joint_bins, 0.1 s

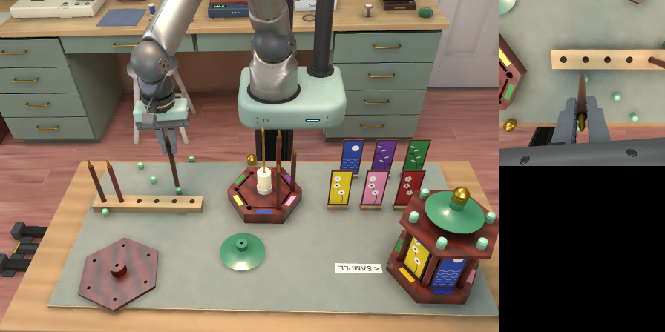R joints 23 18 -9 110 3 52 -39, 432 -239 183, 0 0 -100, 9 -100 0, 11. Torso joints 519. Camera 1188 8 820, -74 -6 -67, -5 100 -4

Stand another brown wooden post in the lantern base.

122 120 131 138 126 124 134 0 128
